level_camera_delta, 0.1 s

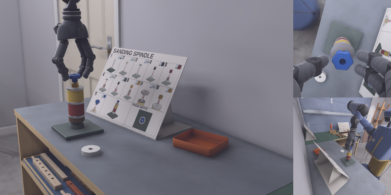R -244 213 1127, 0 100 1, 63 0 78, 50, tips 0 -37 177, 15 35 178, -15 35 178. Base. Camera 425, 0 26 97, 100 -1 0

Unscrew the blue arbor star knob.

R500500500500504500501t500500500i500500500m500500500 B500500500
